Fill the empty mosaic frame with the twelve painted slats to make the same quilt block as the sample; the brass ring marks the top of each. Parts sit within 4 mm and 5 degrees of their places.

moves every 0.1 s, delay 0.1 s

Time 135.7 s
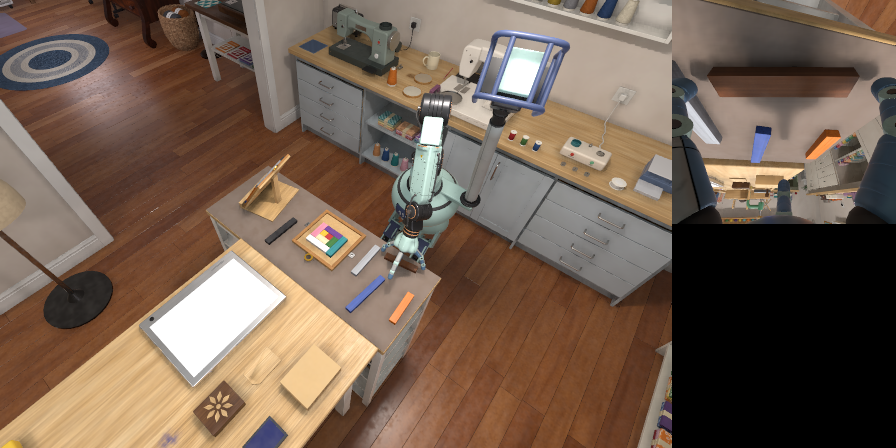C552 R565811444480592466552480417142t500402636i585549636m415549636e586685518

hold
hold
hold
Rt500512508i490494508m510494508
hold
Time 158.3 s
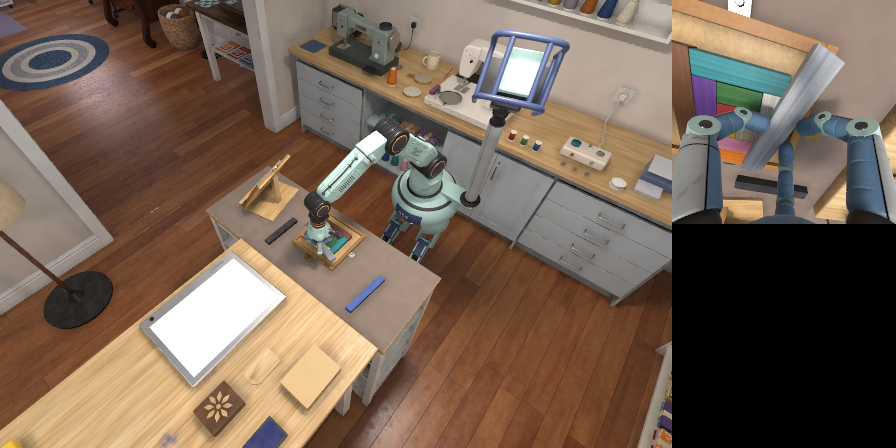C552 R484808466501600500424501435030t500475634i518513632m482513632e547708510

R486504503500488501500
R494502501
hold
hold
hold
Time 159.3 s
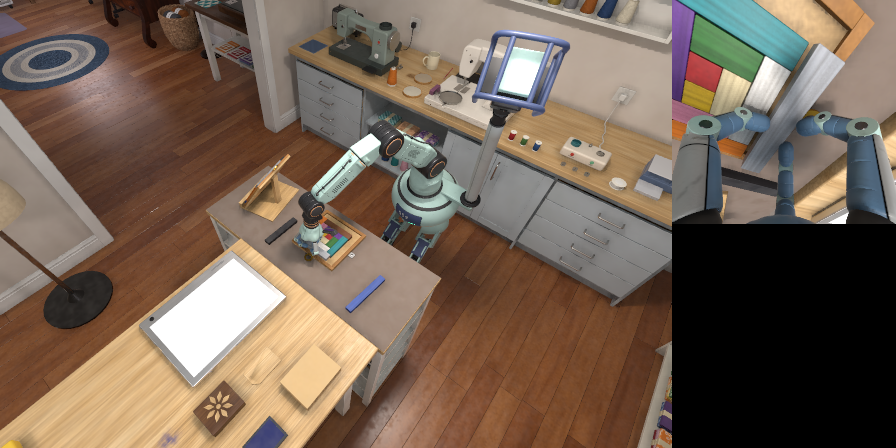C552 R479812467495600496436494423030t500475634i518513632m482513632e546708511

R503503503
R501502502502500498500
R499503500504500496500
R498503500507500494500
R498502500508500494500
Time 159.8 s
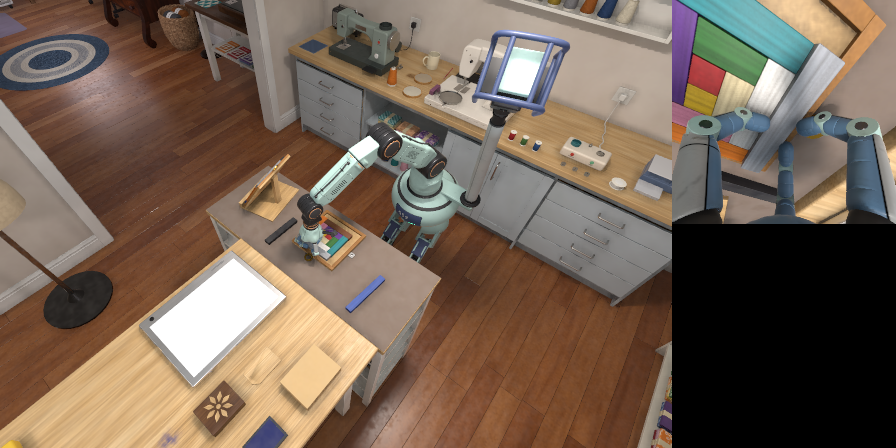C552 R479814467499600500436500423030t500475634i518513632m482513632e545710510

R499502500505500496500
R500501500
hold
hold
hold
Rt500506497i500497500m500496499
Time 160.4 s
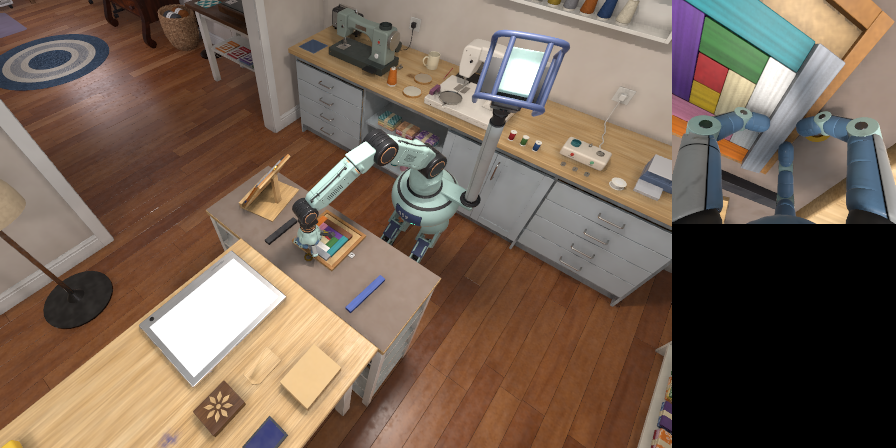C552 R479814468504600506436508423030t500475634i518513632m482513632e542715507

R500499500t500502499i500499500m500498500
R500498500t500499500i501500500m499501500
R500497500t500496500i503501500m497502500
R500492500t500495500i505502500m495503500
R499487500t500493500i509504501m491504501
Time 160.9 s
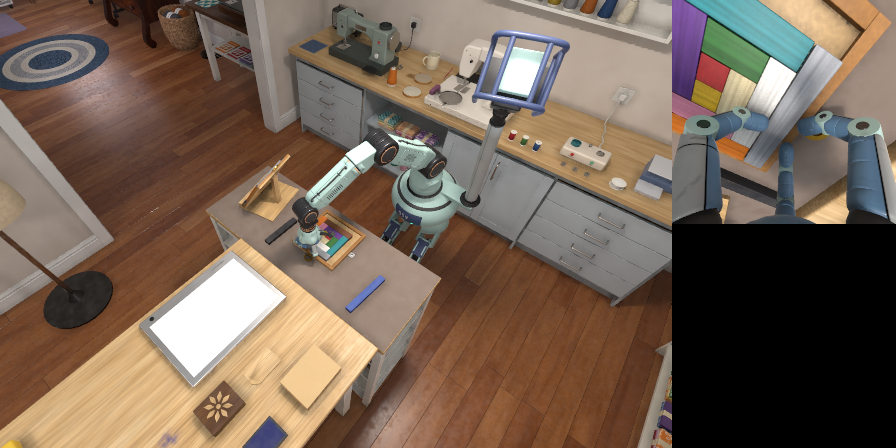C552 R479813468504600506436508423037t500471634i520515632m480515633e542714508

R498481501500498500500i508502501m492502501
R497477504500495500500t500498500
R492479508500488500500
R487485513500480500500
R481493518499472501500
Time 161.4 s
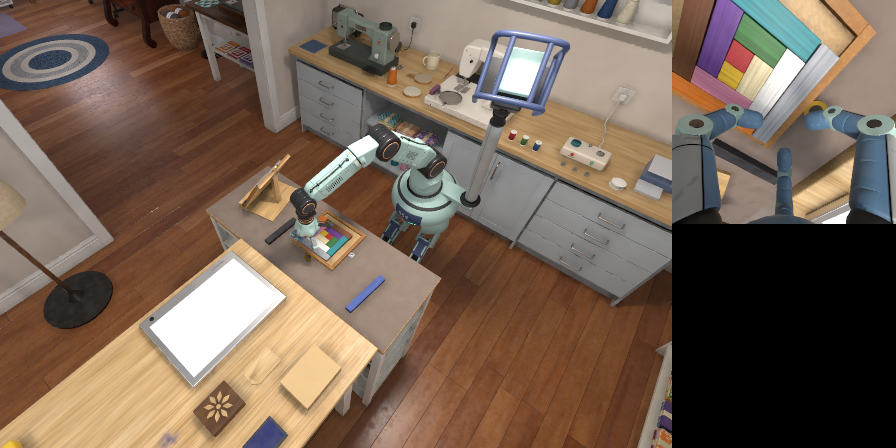C552 R476803470503600506447507416049t500467634i528517633m472517634e544711510

R478498521499467501500
R477500522499465500500
R476500522498464500500
R476500522498464500500
R476500523499464500500
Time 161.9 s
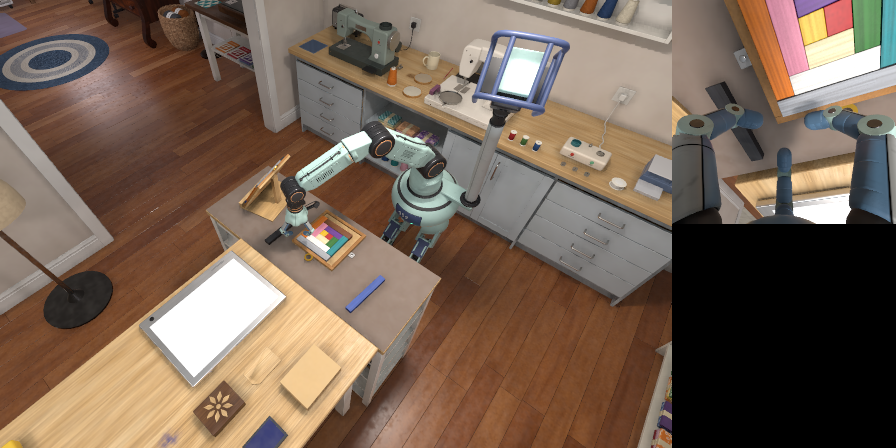C552 R463802483500600503515503401049t500467634i528517633m472517634e538713516

R476502523499464500500
R476504522499465500500
R479506519499469500500
R483509516499474500500
R488509511499482500500
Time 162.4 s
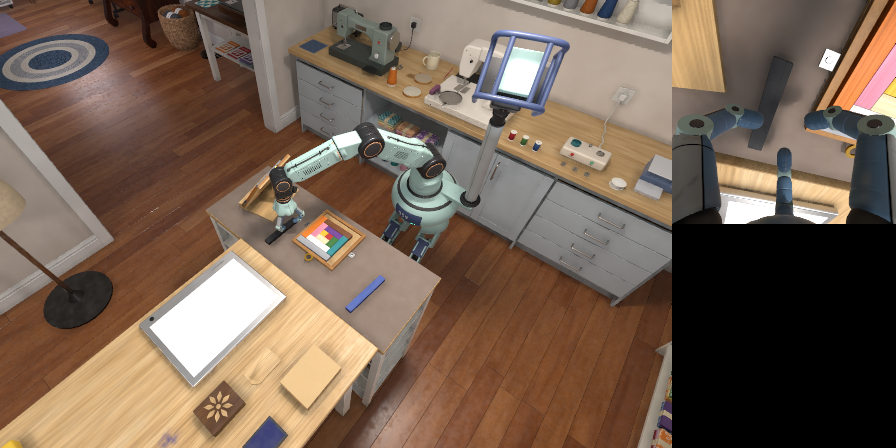C552 R451805494500600500569501427049t500467634i528517633m472517634e531719521

R493507506500490500500
R497504503500495500500
hold
hold
hold
R501501499
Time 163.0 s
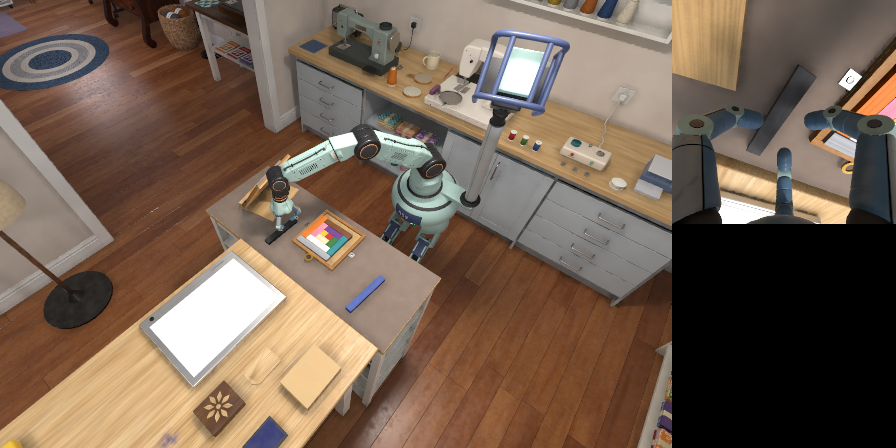C552 R449806495500600500575500434049t500467634i528517633m472517634e529721522

R501503499500501500500
R501508499
R501515498500501500500
R501519498
R501521499500501500500
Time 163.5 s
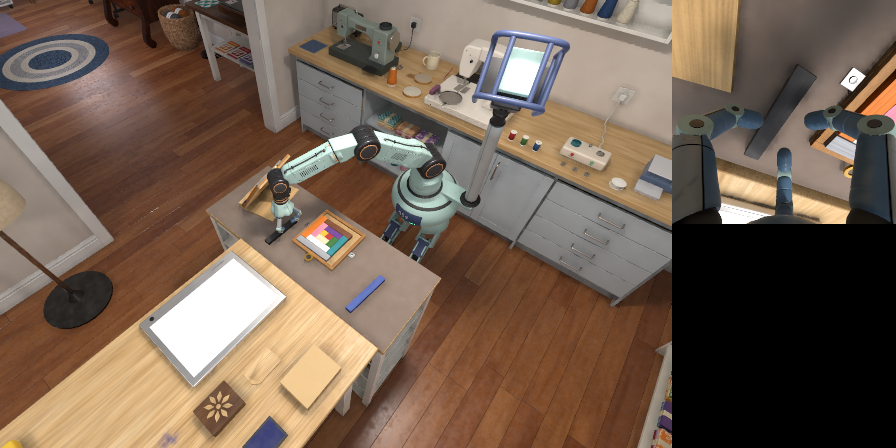C552 R449811495500600500575500433049t500467634i528517633m472517634e528723521

R500517500
R500512500
R500507500
hold
hold
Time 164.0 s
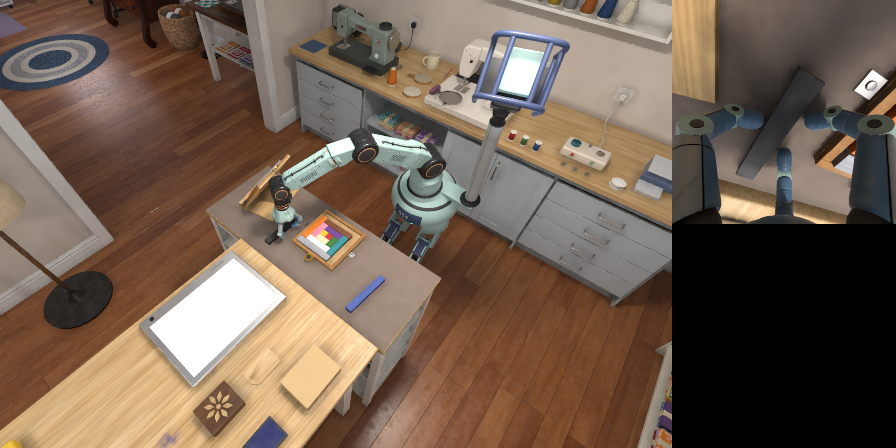C552 R450818495500600500574500433049t500467634i528517633m472517634e527725520

hold
Rt500513499i490494499m510494499
hold
Rt500508499i491494499m509494499
Rt500499498m500499499
Rt500503497i499497498m501497498
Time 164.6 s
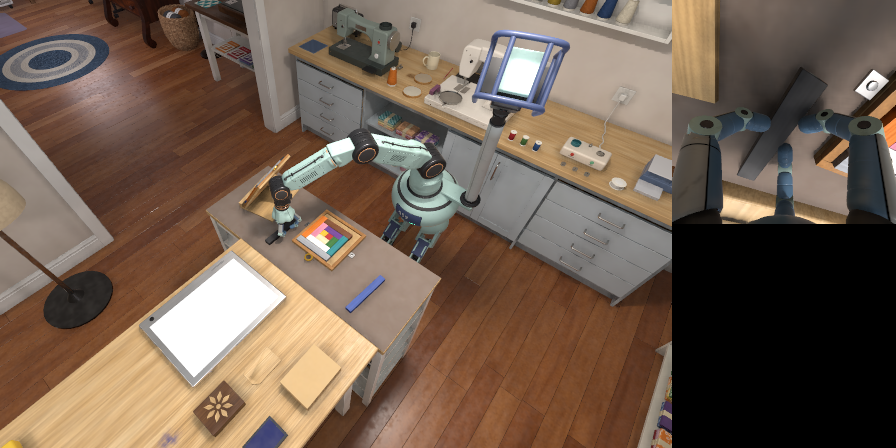C552 R450818495500600500574500433033t500474634i520513633m480513633e527725520

Rt500507497i497497497m504496497
R500500500i497497497
R500498500i497496498
R500494500m503495498
R500490500
R503485499
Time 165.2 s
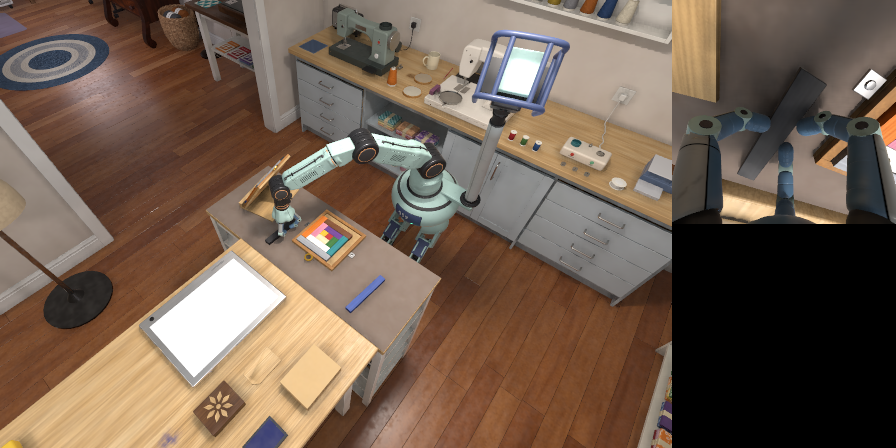C552 R450816495500600500574500433031t500475634i518513632m482513632e528724521

R506479497
R515479494
R528485489
R542492482500499500500
R554497478
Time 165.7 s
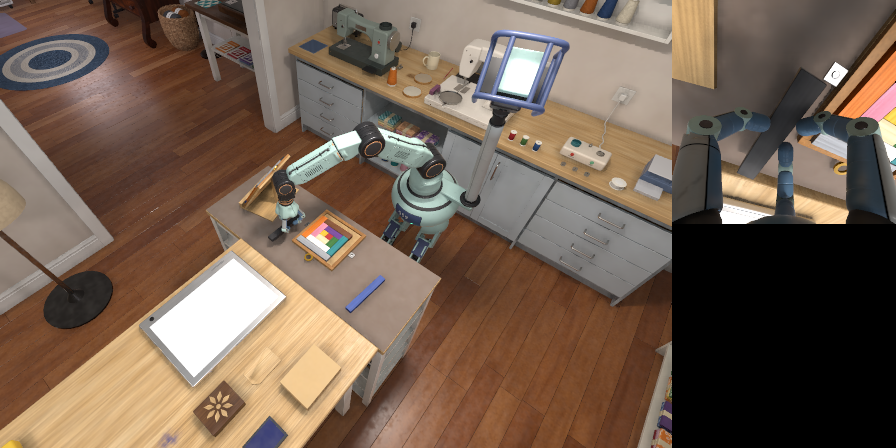C552 R459807491499600500574500433031t500475634i518513632m482513632e537712519

R561499475
R562499475500499499500
R562500475
R563501474500499499500
R560502475
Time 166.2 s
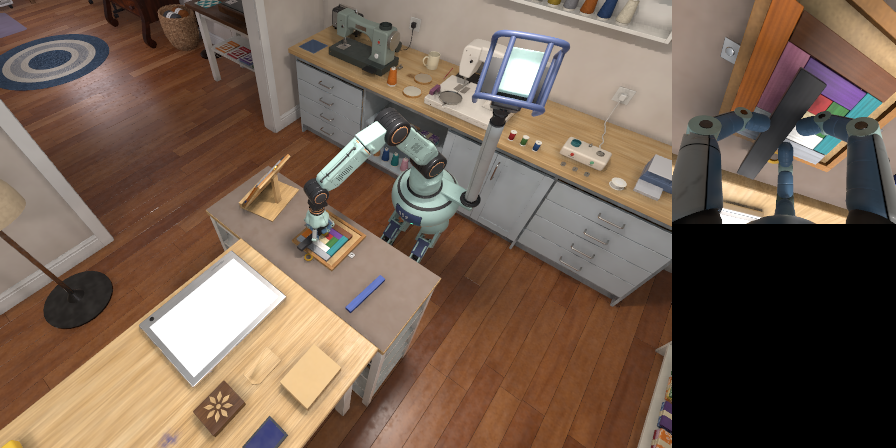C552 R492807477499600500575501434031t500475634i518513632m482513632e557697516

R552503479500499499500
R541504483
R527504489
R515503494
hold
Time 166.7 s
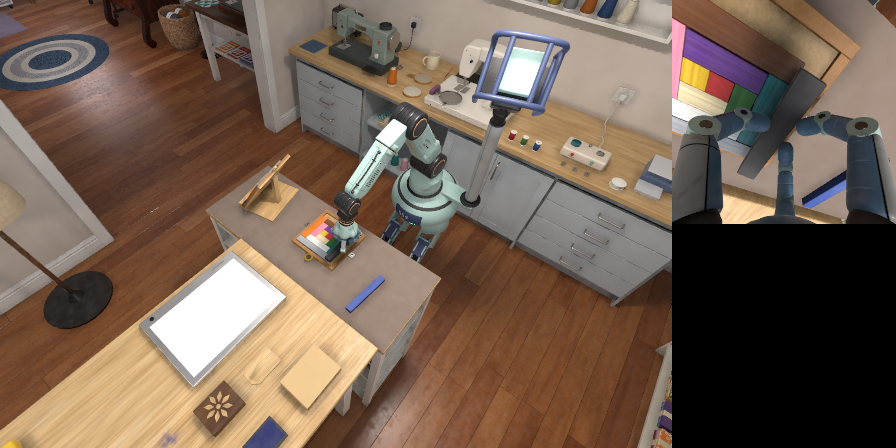C552 R515809468499600500576501435031t500475634i518513632m482513632e566693515

R500500499
hold
hold
R500502500500500501500
R500506501501499502500
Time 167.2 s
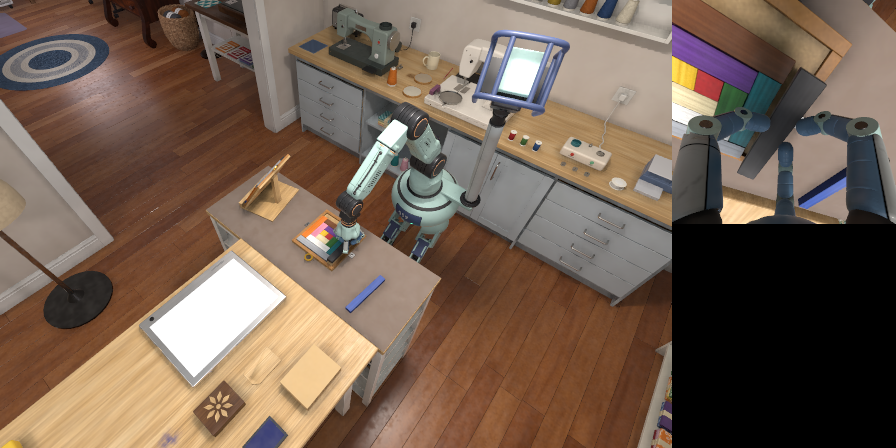C552 R515809468500600500576500435030t500475634i518513632m482513632e566693515

R500507501501499502500
R500506501
R498504502
R496503503500500501500
R498504502502501503500
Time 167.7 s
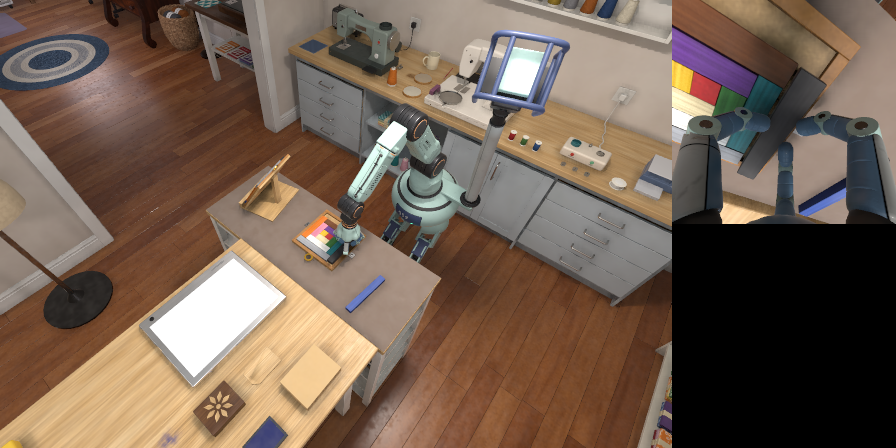C552 R515812469497600501577502436030t500475634i518513632m482513632e565694514

R501506500504501505500
R501506498505500506500
R500505497506500507500
R499502498504500505500
hold
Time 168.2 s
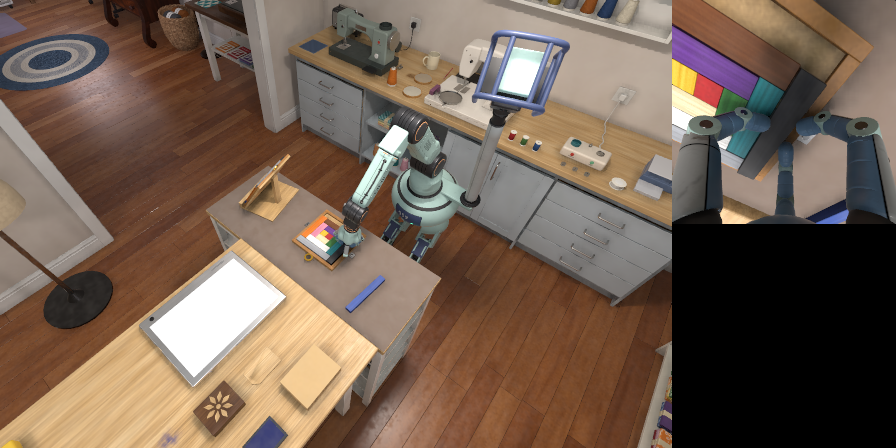C552 R515815468488599509575515436030t500475634i518513632m482513632e566695511

hold
Rt500505497i498497498m502497498
R500499499t500502499i499499499m501499499
R500498499t500499500i501501500m499501500
R499496500t500496500i503502500m497502500
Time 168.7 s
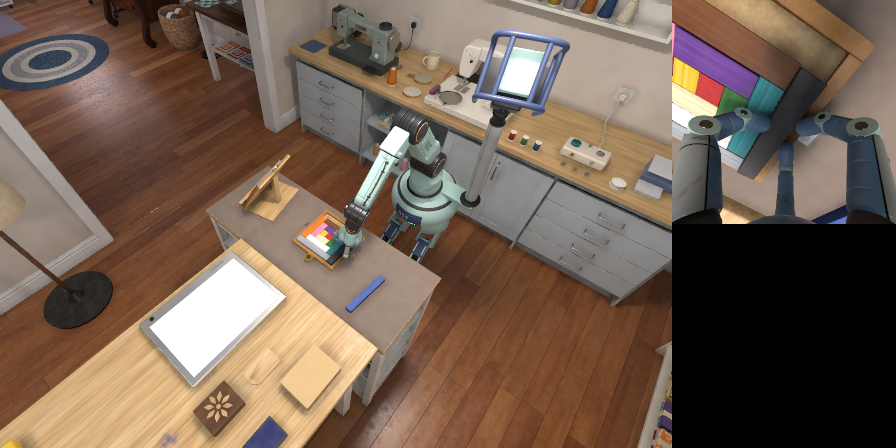C552 R514815468487599509575516436030t500475634i517513632m482513632e566695511

R500492500t500494500i505503500m495503500
R501487500t500493501i509504502m491504502
R502481497t500495500i508502502m492502502
R504477491t500498500
R509480478499501498500
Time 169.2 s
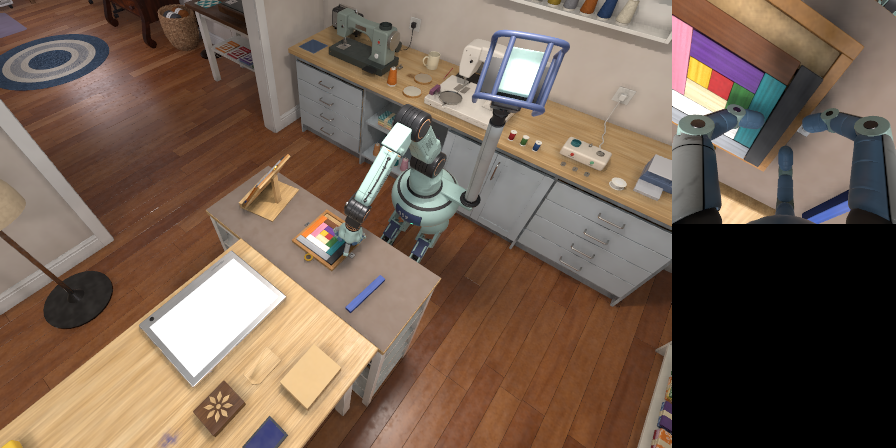C552 R515808467487599509575516436048t500467634i527517634m473517634e569692514

R514486465498502497500
R519493452498503496500i501500500m499500500
R524498442497503495500
R526501438496503495500
R525503440495503495500
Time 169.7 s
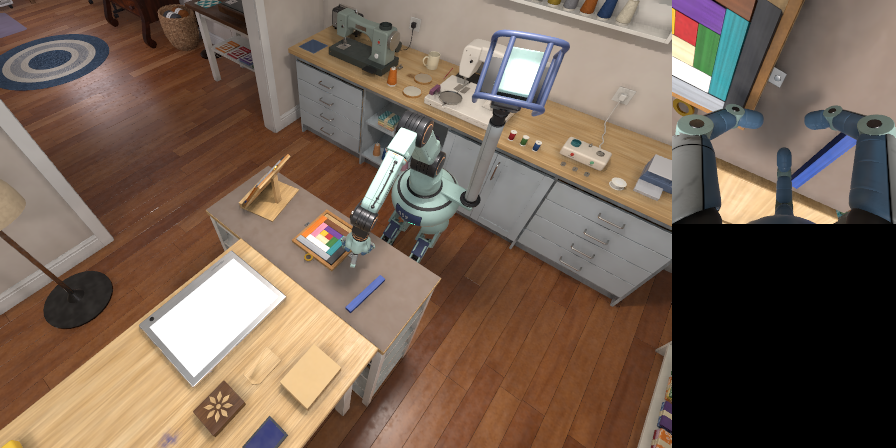C552 R523802447492599507573510433050t500467634i528517634m472517634e569696506

R522506446495502496500
R518509454496502497500
R513509468497502497500
R506507482
R502504493
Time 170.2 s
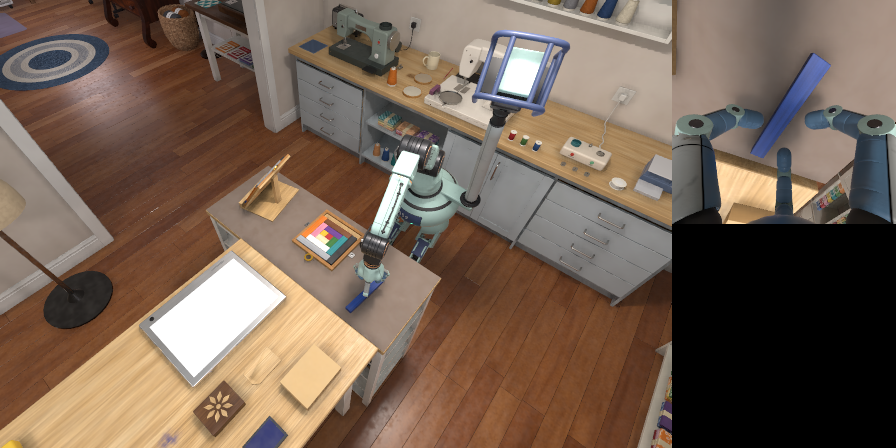C552 R535806419500600501570501429050t500467634i528517634m471517634e569709491

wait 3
R500500500
hold
hold
R500501500
R500505500
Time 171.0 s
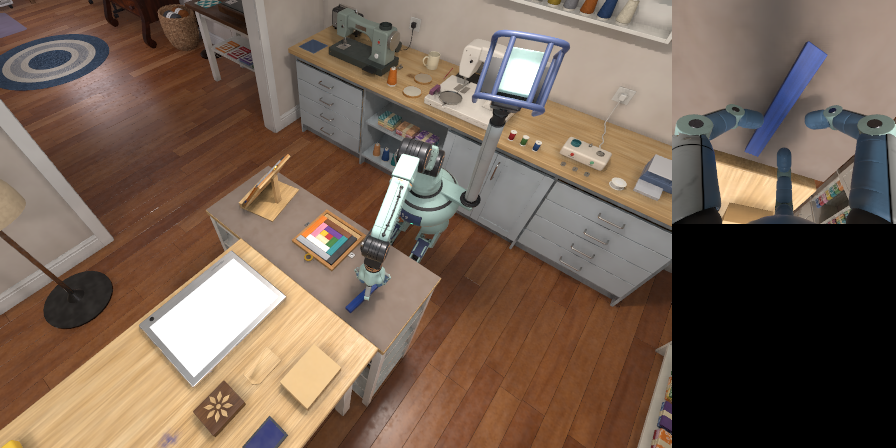C552 R535807418500600500570500429050t500467634i528517634m471517634e569709490

R501512500
R501518500
R500521500
R500519500
R500515501
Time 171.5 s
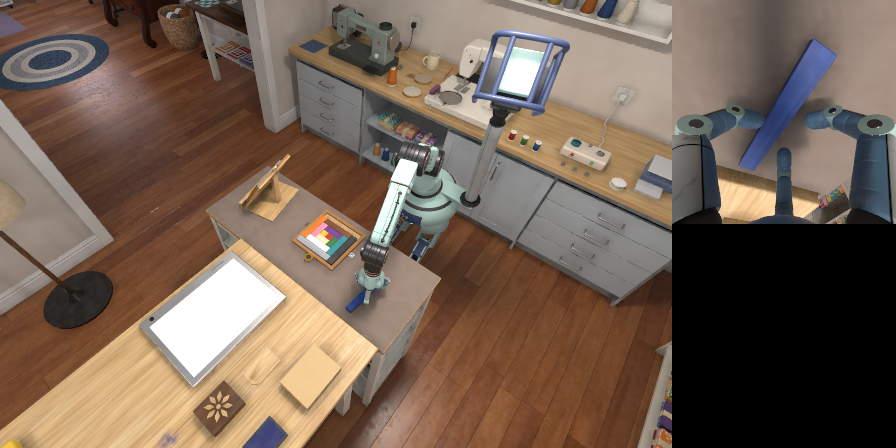C552 R535816418500600500570500429050t500467634i528517634m471517634e568712488

R500509500
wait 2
R500500500
hold
Rt500512498i490494499m510494499
hold
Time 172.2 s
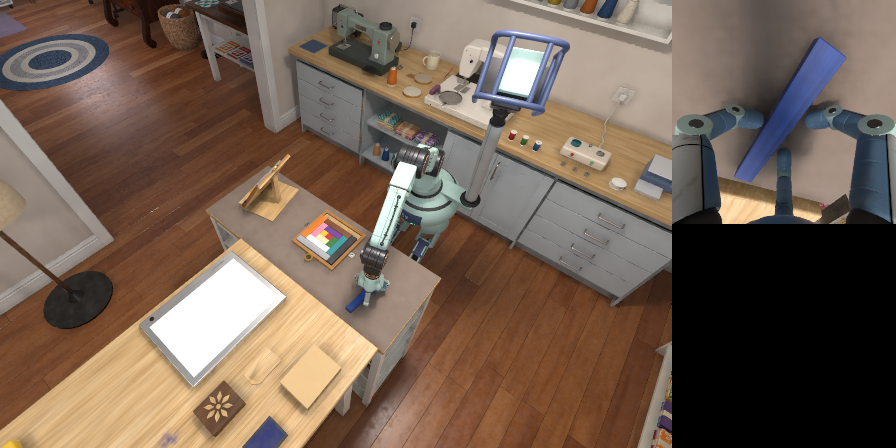C552 R535818418500600500570500429049t500467634i528517634m472516634e567713487

Ri491494499m509494499
Rt500493500m501499499
Rt500504498i498497498m502497498
Rt500508497i496496497m504496497
R500499500i497497497m505497497
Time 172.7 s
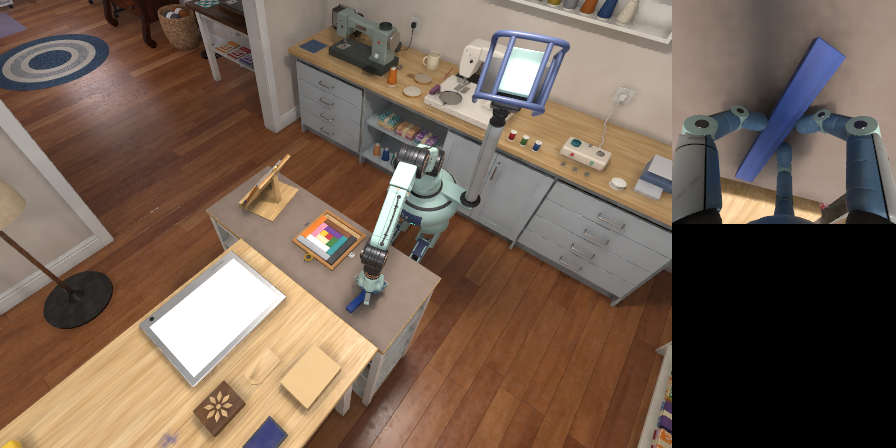C552 R535818418500600500570500429033t500473634i519512633m480512633e567713487

R500498500
R500495500m503495497
R500490500m502495498
R500484502500501500500
R499479506500503500500
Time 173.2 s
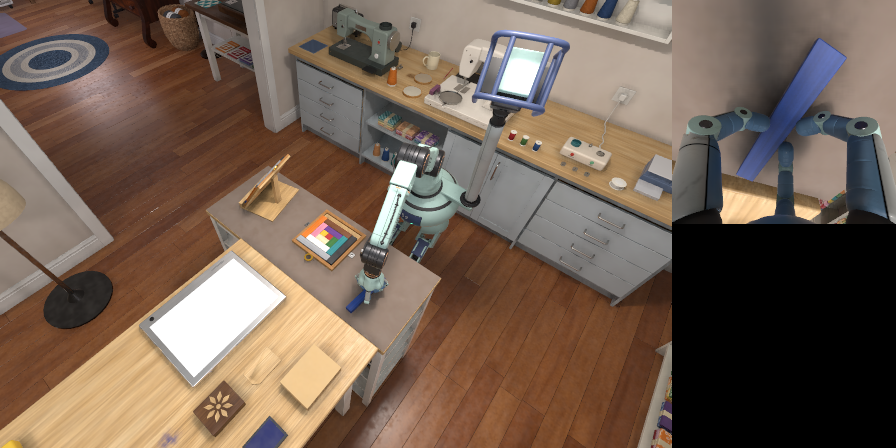C552 R535815418500600500570500429030t500474634i518513632m482513632e568711489

R495480515500508500500
R491486528500515500500
R487492542500523499500
R484496553500529499500
R482499560501532500500
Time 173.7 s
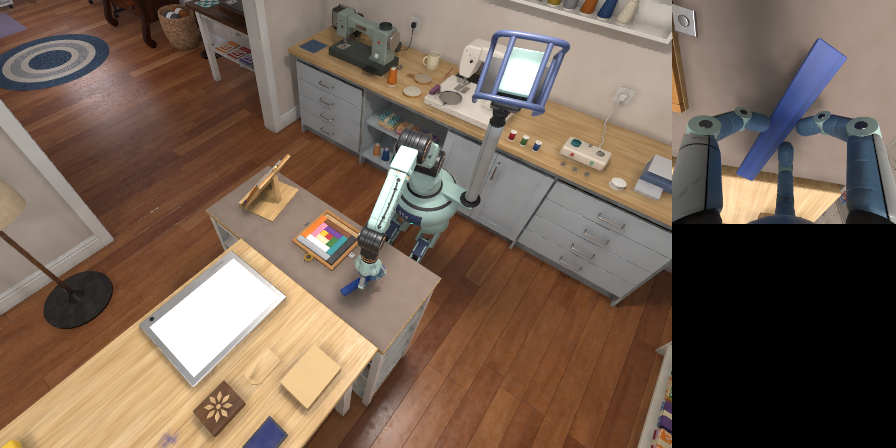C552 R531807433500600499547499412030t500474634i518513632m482513632e568700501

R481500562501533500500
R481500563500534500500
R481500563500534500500
R481500562501533500500
R481501563501534499500
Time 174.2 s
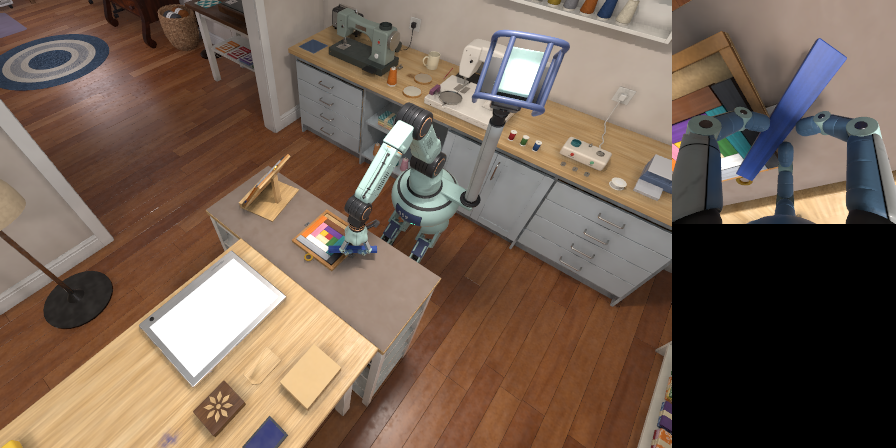C552 R521807467500600499486499401030t500474634i518513632m482513632e569690518

R482502559501532499500
R484503552501528500500
R487504541501522500500
R492504527501515500500
R495503513501508500500
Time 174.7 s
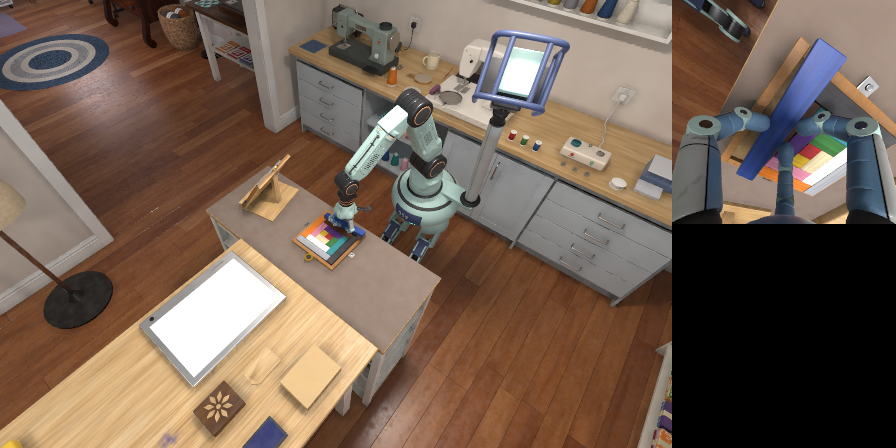C552 R513808493500600499441499419030t500474634i518513632m482513632e569687526

R498501505
R500500501501500501500
hold
hold
R499501498506500497500
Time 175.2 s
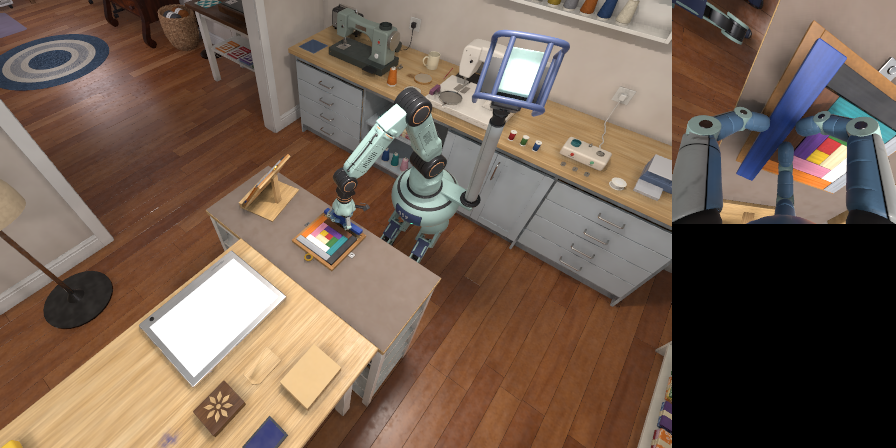C552 R512809497500600500435500424030t500474634i518513632m482513632e569687527

R498503496510500494500
R498505496507500496500
R500506497
R501506499
R500506499
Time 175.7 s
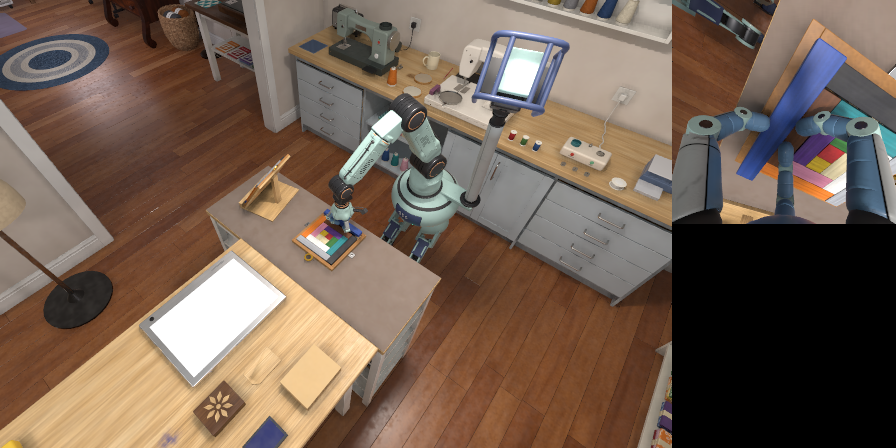C552 R512811496505599509435510424030t500474634i518513632m482513632e564690523

R498504497
R497502496
R498502498498500500500
R499503501497500499500
R498502502
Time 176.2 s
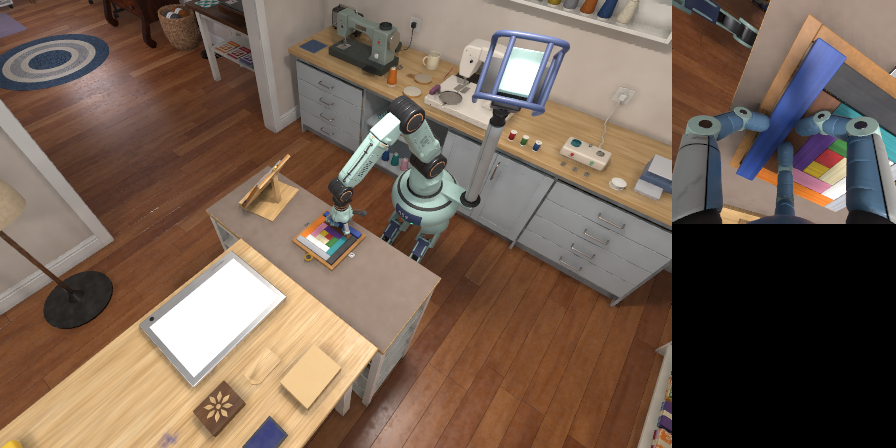C552 R511813495505600508435509424030t500474634i518512632m483512632e563691522

R498501502499500500500
R499501501499500502500
R500502501498500504500
R501502501495500506500
R501501501493500507500
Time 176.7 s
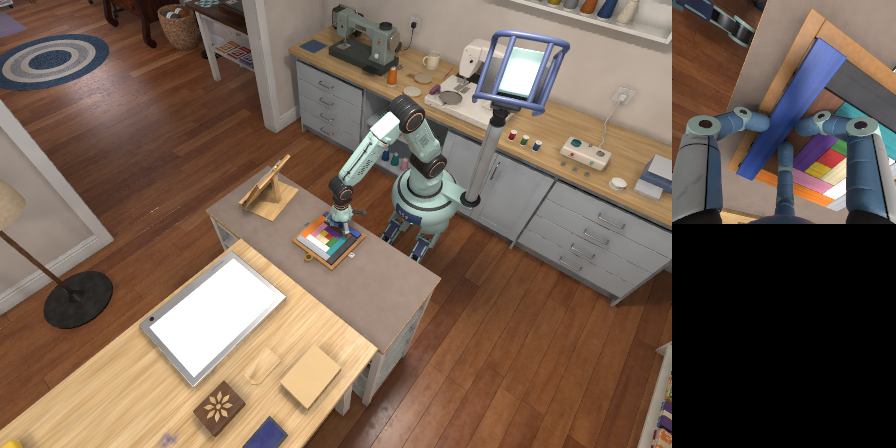C552 R511814495502600504435504424030t500474634i518512632m483512632e564690524

R500500501496500505500
R500500500499500502500
hold
hold
Rm501497498
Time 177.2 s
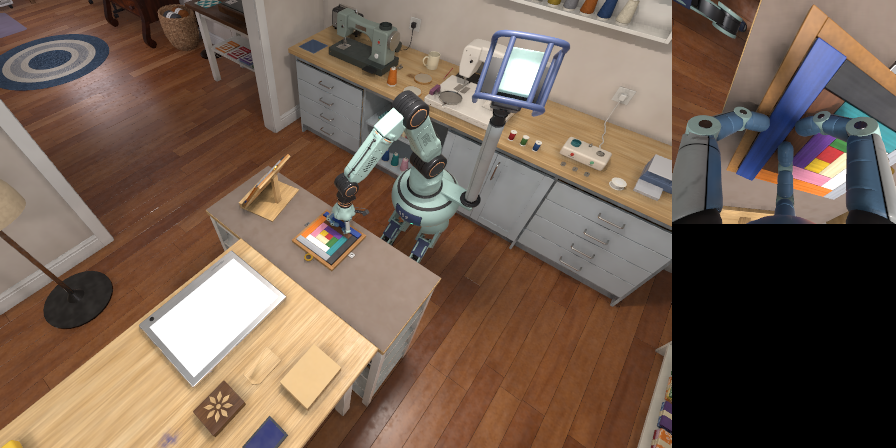C552 R511814496496600499435496424030t500474634i518512632m483512632e566689525

Rt500504498i501499500m499499500
Rt500498498i507502501m493502501
Rt500494499i511504502m489504502
Rt500493500i510504502m490504502
Ri507504502
Ri506503502
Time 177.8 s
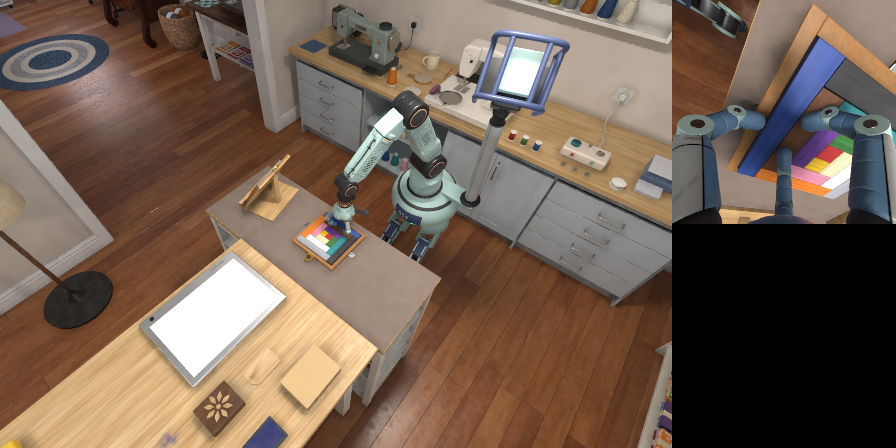C552 R510814495496600499435496424046t500468634i526515633m473516633e566689525

Ri505503502
R500500500i505502502
Ri505502502
R500498500i504502502
R500493500
R501486500i500500501
R501475500i498499499
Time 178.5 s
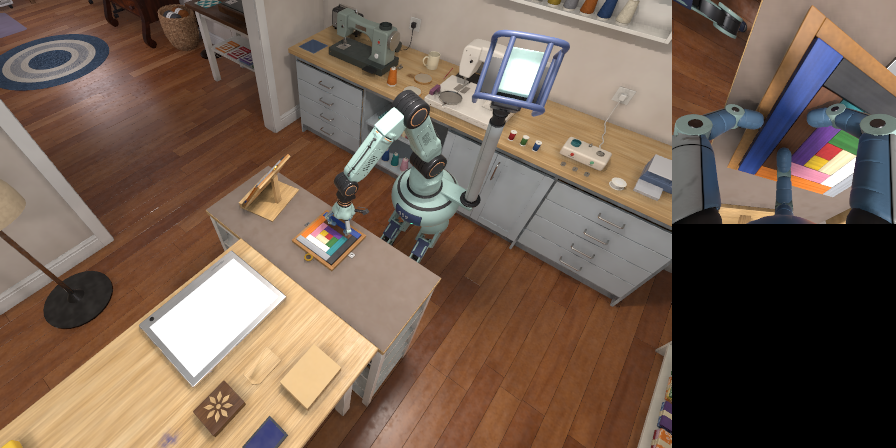C552 R511812496496600499435497424052t500467634i532518635m471517634e568687526

R501466500500499500500i497499499
R503461501500495502500
R506459502501490505500
R510462503501483508500
R514467504501476510500
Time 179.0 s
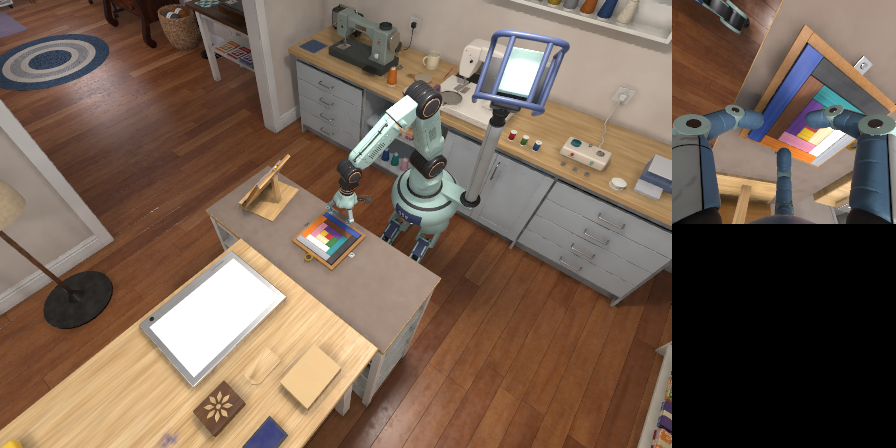C552 R512792496490600498444493417050t500467634i529517634m471517634e583681535

R516477505500472512500
R516487505499471514500
R515494505497473513500
R513498504497478510500
R508500503498484507500
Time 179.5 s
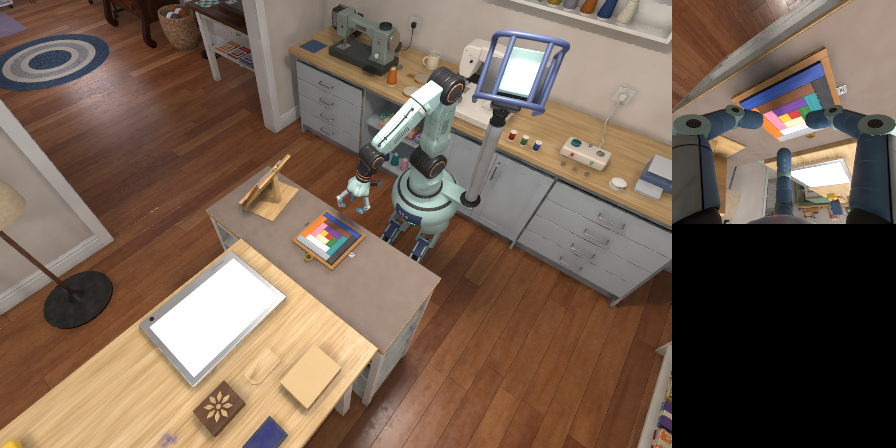C552 R519784498472595488490484402050t500467634i529517634m471517634e599677545

R505501502498490504500
hold
R500500500500499500500
R500500500
R500500500500500500500
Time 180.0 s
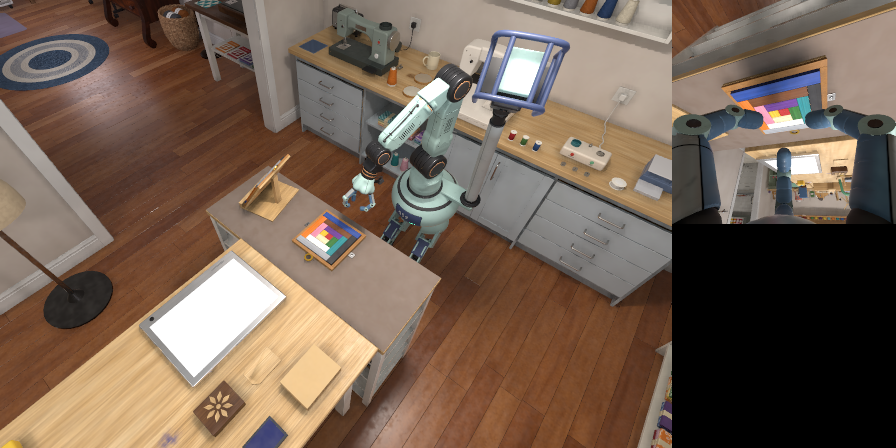C552 R522784499468593480508482402050t500467634i529517634m471517634e605677548

hold
hold
hold
hold
hold
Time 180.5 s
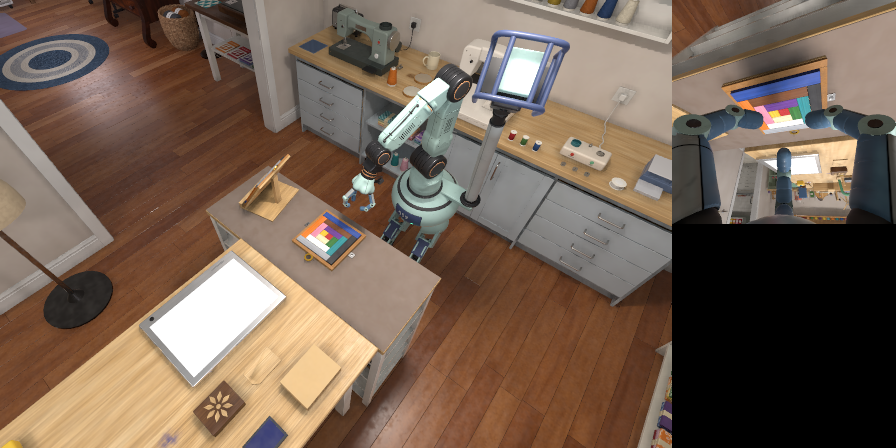C552 R522784499468593480508481402050t500467634i529517634m471517634e605677548

hold
hold
hold
hold
hold
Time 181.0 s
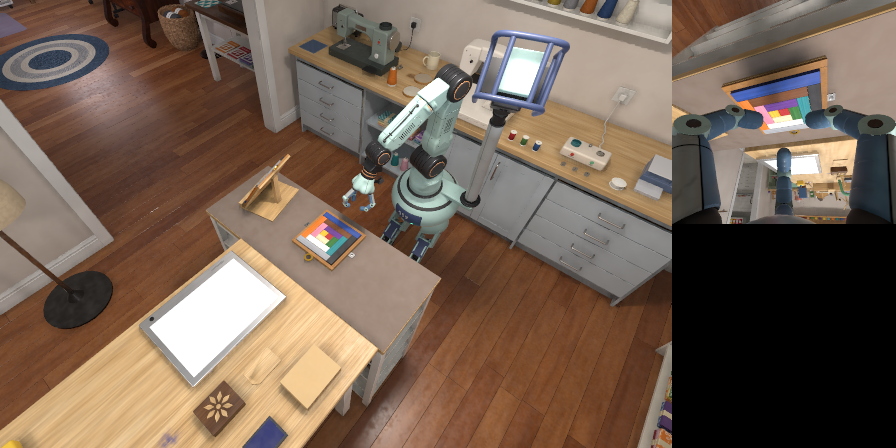C552 R522784499468593480508481402050t500467634i529517634m471517634e605677548

done
